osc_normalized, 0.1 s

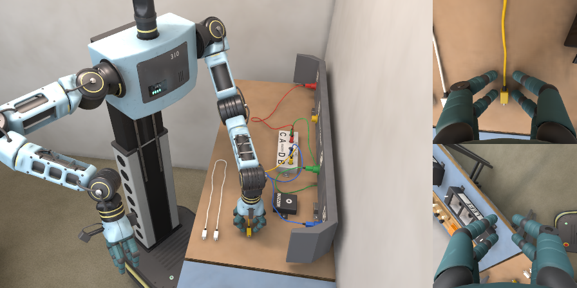R 414 -417 178, 38 -18 -91, -90 16 -41, 22, tips 19 -19 131, 19 19 131, -19 19 131, -19 -19 131. L 491 -10 15, 0 0 -100, 74 68 0, 23, tips 18 19 131, 19 -19 131, -19 -19 131, -19 19 131. Base. Camera 973 -634 1062, -53 53 -66, 71 70 -2

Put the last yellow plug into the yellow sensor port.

[0.000, 0.000, 0.000, 0.000, 0.000, 0.000, 0.60, 0.000, 0.000, 0.000, 0.000, 0.000, 0.000, 0.000, 0.000, 0.000, 0.000, 0.000, 0.000, 0.000, 0.000, -0.003, 0.000, 0.000, 0.000, 0.62, 0.000, -0.012, 0.000, 0.000, 0.014, 0.001, 0.000, 0.015, 0.000, 0.000, -0.017, 0.002, 0.000, 0.000, 0.000]
